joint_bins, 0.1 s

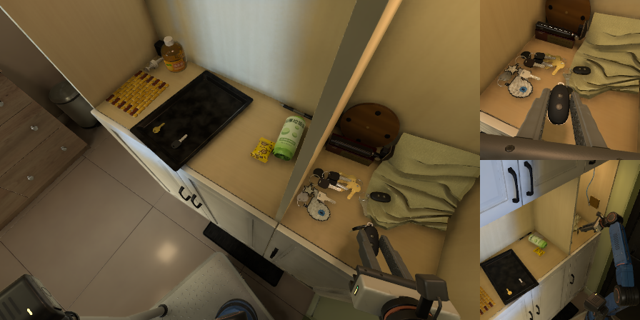R joints 26 -22 96 41 79 122, 700 -85 112, 63 41 -67, 55 -83 1, 33. Camera 453 26 636, 27 38 -88, 76 -64 -5

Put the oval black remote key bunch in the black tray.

128 128 128 128 128 128 52
